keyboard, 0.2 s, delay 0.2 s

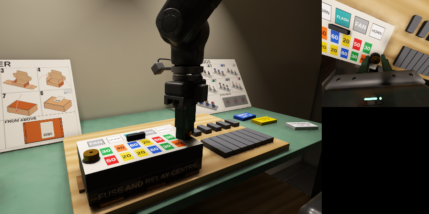R 58 168 425, 0 100 0, 59 0 81, 33. Camera 270, 0 25 97, 100 0 0

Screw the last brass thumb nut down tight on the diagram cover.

> q26
